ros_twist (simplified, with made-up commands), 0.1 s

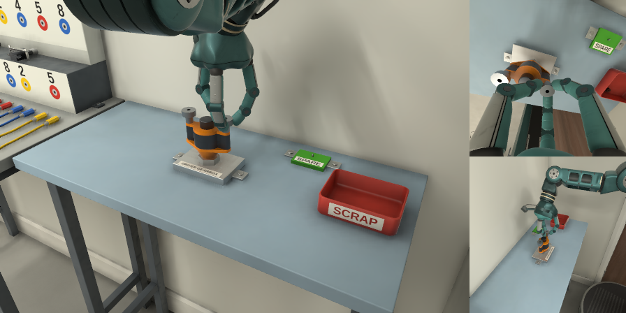R 489 197 109, -1 -5 -100, -3 -100 5, 19, tips 0 -19 152, 14 8 152, -16 9 152. Base. Camera 54 -204 393, 64 56 -52, 66 -75 -1

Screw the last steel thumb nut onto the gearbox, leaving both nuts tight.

twist: {linear: {x: 0.000, y: 0.000, z: 0.000}, angular: {x: 0.02, y: -0.03, z: -2.15}}
gripper: {position: 0.004}
thumb: {thumb_x: 0.000, thumb_y: 0.000, thumb_z: 0.000}
index: {index_x: -0.010, index_y: 0.000, index_z: 0.000}
middle: {middle_x: 0.000, middle_y: 0.000, middle_z: 0.000}
cmd_vel: {linear: {x: 0.000, y: 0.000}, angular: {z: 0.00}}
